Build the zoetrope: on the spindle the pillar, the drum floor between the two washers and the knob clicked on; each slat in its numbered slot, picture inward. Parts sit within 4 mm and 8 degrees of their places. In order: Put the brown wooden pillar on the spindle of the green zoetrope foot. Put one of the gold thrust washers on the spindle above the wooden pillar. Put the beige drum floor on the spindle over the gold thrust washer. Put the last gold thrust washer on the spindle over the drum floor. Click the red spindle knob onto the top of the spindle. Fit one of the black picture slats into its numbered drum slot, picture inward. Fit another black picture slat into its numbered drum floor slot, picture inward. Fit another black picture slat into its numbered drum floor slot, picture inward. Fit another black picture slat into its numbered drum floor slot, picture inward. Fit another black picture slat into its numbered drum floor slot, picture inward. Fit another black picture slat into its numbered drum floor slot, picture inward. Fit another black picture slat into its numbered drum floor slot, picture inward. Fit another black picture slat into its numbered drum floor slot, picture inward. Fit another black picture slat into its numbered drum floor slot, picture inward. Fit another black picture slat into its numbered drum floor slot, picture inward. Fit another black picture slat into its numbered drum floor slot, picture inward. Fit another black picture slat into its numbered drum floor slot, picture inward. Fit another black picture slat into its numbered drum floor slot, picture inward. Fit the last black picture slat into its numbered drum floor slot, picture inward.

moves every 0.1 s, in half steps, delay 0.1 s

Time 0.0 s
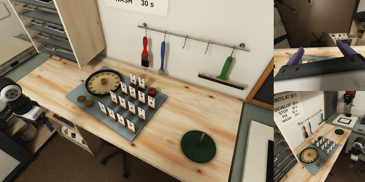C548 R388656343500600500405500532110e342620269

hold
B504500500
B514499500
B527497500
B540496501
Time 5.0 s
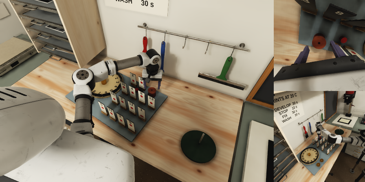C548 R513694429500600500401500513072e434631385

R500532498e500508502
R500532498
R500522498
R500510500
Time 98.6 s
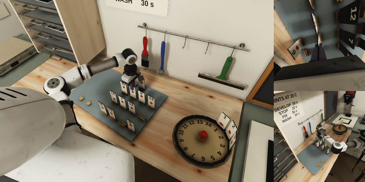C548 R483684422500600500440500420002e406632376

R500406500
R503386497
R510376490
R527380475498502500500
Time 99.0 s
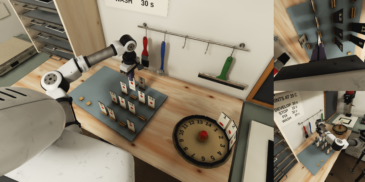C548 R484661421501600500440501420002e409620374

R544392457498506500500
R564418438500516502500
R579444423500528502500
R587472413500540500500
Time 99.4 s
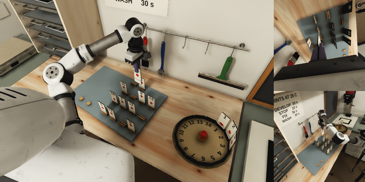C548 R495643411500600500433500426002e416612373

R590492408500550498500
R589506406498558498500
R588512406498562500500
R588516406500562500500
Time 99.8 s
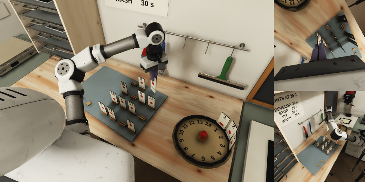C548 R514642391500600500410500457002e428610376

R585518405500562500500
R582518401500562500500e580504509
R582518401498562498500e585506505
R585516403498562498500
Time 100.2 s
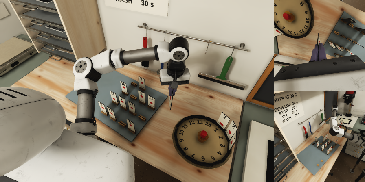C548 R532645370499600500400499503002e444612379

R585516405500562500500
R588518406500562500500
R590518408500560498500
R593516411500554498500
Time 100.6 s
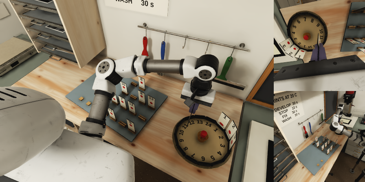C548 R551649349499600500413499549002e466614378

R594518415500546500500
R596522417500532500500
R593524422500520498500
R582526434500510498500
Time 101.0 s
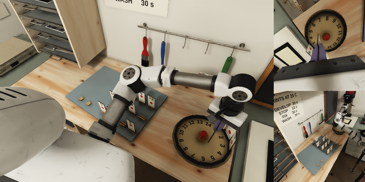C548 R574654328499600500432499574002e496617366

R566528448500504498500
R546532467
R527534482
R511528493
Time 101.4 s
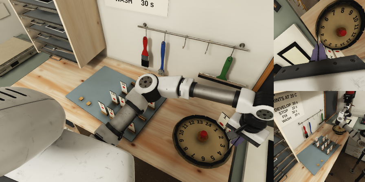C548 R585661320499600500434500575002e506621359

R502518498
R500510500
R500506500
hold
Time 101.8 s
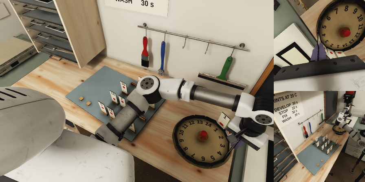C548 R585664319500600500434500575002e506622359

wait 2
R500502500
R502506500
R502510500
R502512500
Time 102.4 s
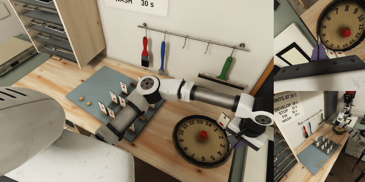C548 R585665319500600499434500575002e506623359

R500512502
R500512502
R500512500
R500512498
